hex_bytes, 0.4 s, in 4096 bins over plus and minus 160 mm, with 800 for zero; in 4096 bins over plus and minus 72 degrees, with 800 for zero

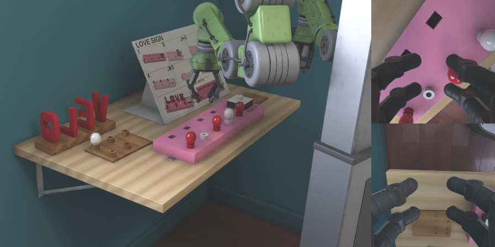R 437 558 1843, 0 100 0, -49 0 -87, 30, tips 18 -23 146, 18 23 147, -18 23 146, -18 -23 147. L 82 594 1594, 0 100 0, 100 0 9, 26, tips 18 21 147, 18 -21 147, -18 -21 147, -18 21 147. Base. Camera 732, 2 40 92, 100 -4 0

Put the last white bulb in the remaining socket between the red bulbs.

800800800800800800C388008008008008008008008008008008008006FF3EA85B7FC7FF315CBA800800800800800800800800800800800800800800800
